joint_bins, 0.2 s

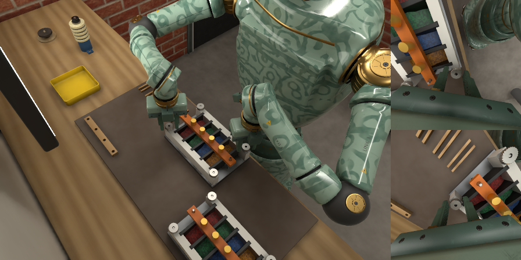R joints 80 31 -71 109 -152 129 151, 465 -114 886, 0 0 -100, -83 55 0, 34. L joints 77 30 -74 134 128 -136 -151, 338 95 889, -1 0 -100, -86 51 1, 34. Torso joints 252. Base. Camera 737 325 1597, -37 -43 -82, -76 65 1

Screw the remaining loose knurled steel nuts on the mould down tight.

128 128 128 129 128 128 128 87 128 128 128 128 128 128 128 81 128 128 128 128
